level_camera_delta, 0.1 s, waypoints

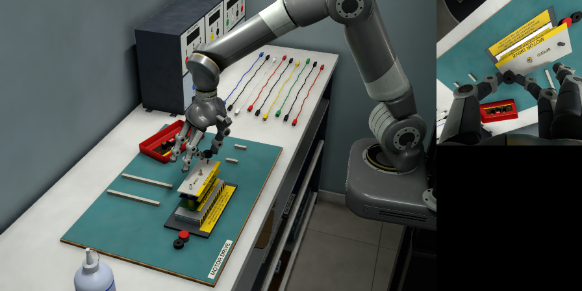R -39 818 1211, 0 100 0, -82 0 -58, 21, tips 0 -24 175, 30 95 175, 0 21 178, -30 99 175. Base. Camera 992, -1 55 83, 100 1 0

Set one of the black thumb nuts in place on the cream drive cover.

R500510500500500500485t500507498i500500500m500490497r500500500 B500500500
